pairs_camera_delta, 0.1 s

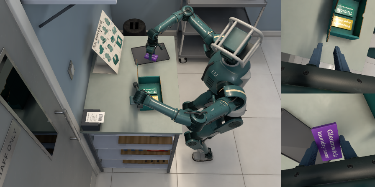R 82 -275 1804, 1 58 82, -40 75 -53, 51. L -5 50 1446, 0 14 99, 100 -5 1, 28. Base. Camera 1438, -1 -58 -82

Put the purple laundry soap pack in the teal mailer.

R: position x=-1 y=+32 z=-32 rotation rx=-0.1 ry=-5.2 rz=-7.3 grip=-8 | L: position x=+0 y=+0 z=+0 | base forward=+0 left=+0 turn_left=+0.0
